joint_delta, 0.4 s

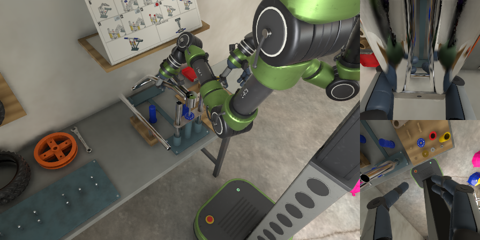R joints -29 -16 138 22 -88 150, 322 -40 283, -1 0 -100, -42 -91 1, 47, tips 0 -32 145, 12 31 147, -12 32 147. L joints -23 10 93 -42 -98 -79, 558 104 191, 25 -5 -97, 16 99 -1, 8, tips 0 12 141, 12 -12 143, -12 -14 143. Torso joints 795. Base. Camera -62 656 960, 44 -46 -77, -69 -72 4

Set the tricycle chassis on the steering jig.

R500499500500501500501t500501500i500499500m500500500 L499494438504552548492t500489496i500505499m500510498 B500500500
